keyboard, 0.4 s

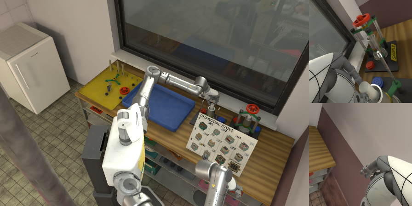R 314 1152 500, 0 100 0, 100 0 -8, 104, tips 9 -10 133, 25 112 135, 6 113 135, -11 113 131. L 426 1414 1281, 2 100 -3, -100 2 -7, 8, tips 16 -34 133, 18 -67 135, 7 -49 68, -11 -46 60. Base. Camera 2407, -1 74 67, 100 1 0

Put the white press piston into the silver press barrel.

L> f22 x8
